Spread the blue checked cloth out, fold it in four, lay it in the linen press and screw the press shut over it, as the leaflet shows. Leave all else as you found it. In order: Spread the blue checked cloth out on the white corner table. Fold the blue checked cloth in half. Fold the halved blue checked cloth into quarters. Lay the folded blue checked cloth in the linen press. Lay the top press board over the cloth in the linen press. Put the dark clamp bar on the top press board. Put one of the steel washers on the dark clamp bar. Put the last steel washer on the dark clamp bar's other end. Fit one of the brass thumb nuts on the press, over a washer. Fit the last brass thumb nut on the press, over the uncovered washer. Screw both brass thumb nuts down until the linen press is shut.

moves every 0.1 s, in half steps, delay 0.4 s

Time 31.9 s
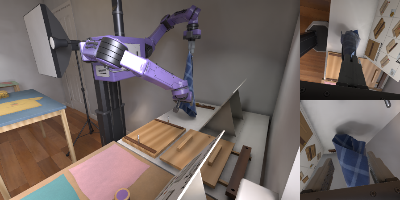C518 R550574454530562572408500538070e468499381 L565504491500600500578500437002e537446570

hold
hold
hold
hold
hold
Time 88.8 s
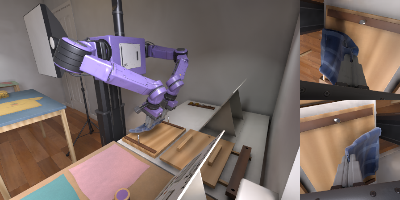C518 R497594418484595527427470561004e441501369 L516594440471595512573530439003e552509508

R523530479491500488500 L525530481489500487500
R518522484490500490500 L520522484490500490500
R513512489 L512512491494500492500
L507504496
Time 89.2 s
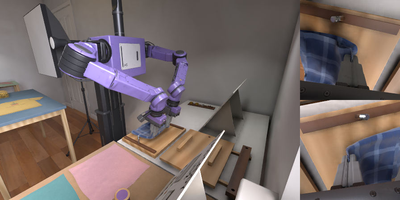C518 R503602413493598520425482563004e443505370 L522602435479598504575519437003e550512506

hold
hold
hold
R503500497 L507500496
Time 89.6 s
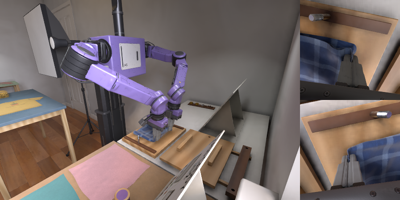C518 R506605410497599516424488564004e444506370 L524605433484599500576512436003e549513506

R506500493 L512500493
R508500494 L512500491e495510495
R505500495 L510500492
R503500497
hold
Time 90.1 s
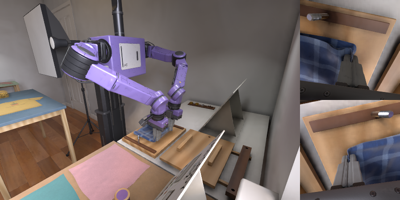C518 R507605410497599516424488564004e444506370 L525605432484599500576512436003e549513505

hold
hold
R500500500500500500538 L500500500500500500539
hold
